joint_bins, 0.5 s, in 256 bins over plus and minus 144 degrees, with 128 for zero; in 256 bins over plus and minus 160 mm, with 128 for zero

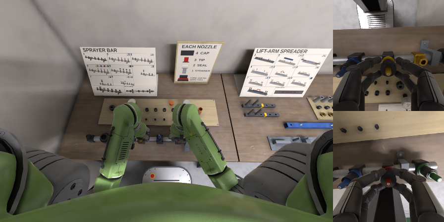R joints -31 -49 66 93 126 140 -108, 298 -64 113, 0 0 -100, -8 -100 0, 11, tips 18 -14 146, 18 13 146, -18 14 145, -18 -14 145. L joints -16 -43 47 110 116 152 38, 300 136 111, 0 1 -100, 8 100 1, 30, tips 18 23 147, 18 -23 147, -18 -23 146, -18 22 147. Torso joints 822. Base. Head 0 63. Camera 93 0 799, 45 0 -89, 0 -100 0

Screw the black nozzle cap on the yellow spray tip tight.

128 135 118 135 122 136 176 17 128 125 129 128 133 130 128 133 130 128 124 130 128 128 128 128 129 128 178 42 128 123 128 128 132 128 128 132 128 128 124 128 128 128 128 128 128 128
